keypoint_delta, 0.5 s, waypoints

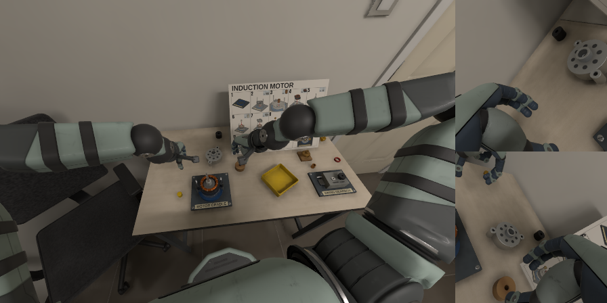R 44 428 326, -6 100 -5, -47 1 88, 40, tips 13 13 105, 20 66 106, 6 66 105, -8 34 55. L -173 470 338, -2 100 -1, 11 -1 -99, 48, tips 12 -9 104, 20 -69 105, 5 -70 105, -8 -34 56. Base. Head -16 51. Camera 561, 0 78 63, 100 0 0

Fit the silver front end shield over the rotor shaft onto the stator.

R608520563501501512527499513t500500500i500500500m500500500r500500500 L609519576510502505489500501t500500500i500500500m500500500r500500500 B500500500
